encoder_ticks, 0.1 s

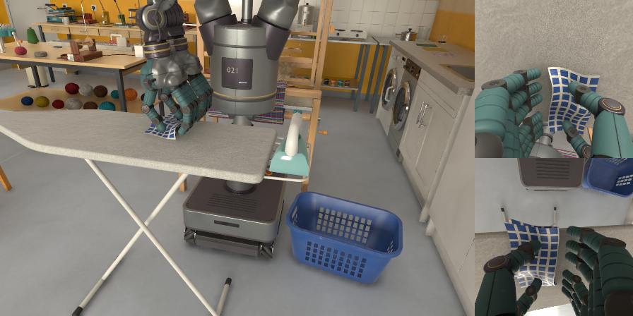R joints 2 46 1 125 -55 14 -37, 518 -104 917, 0 16 -99, 0 99 16, 61, tips 0 -47 232, 37 42 235, 0 43 235, -37 43 235. L joints -34 68 -13 87 -22 41 136, 659 -108 917, 0 16 -99, 0 -99 -16, 64, tips 0 49 232, 37 -43 234, 0 -43 235, -37 -43 235. Torso joints 241. Camera 1642 346 1340, -87 -19 -46, -23 97 3
2066,2569,2060,3475,1423,2209,1629,61,0,-47,232,37,42,235,0,43,235,-37,43,235,1661,2826,1905,3034,1803,2517,3598,64,0,49,232,37,-43,234,0,-43,235,-37,-43,235,241

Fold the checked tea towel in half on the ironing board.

2073,2573,2064,3477,1425,2202,1626,61,0,-46,232,37,42,235,0,43,235,-37,43,235,1658,2833,1899,3028,1802,2526,3602,63,0,48,232,37,-43,235,0,-43,235,-37,-43,235,241
